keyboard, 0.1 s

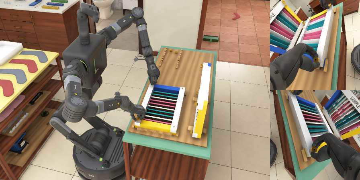R -14 1093 1079, 0 100 0, 89 0 46, 18, tips 15 32 124, 24 64 125, 6 65 125, -10 42 56, -22 42 51. L 92 1091 1445, 0 100 0, -39 0 92, 18, tips 16 -30 125, 23 -63 125, 6 -64 125, -10 -42 57, -22 -41 51. Base. Camera 1171, -2 63 78, 100 3 0

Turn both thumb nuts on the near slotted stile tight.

R> e4 x15 thumb 0 2 -1 index 0 -1 0 middle 0 -1 -1 L> e4 x15 thumb 0 -1 -1
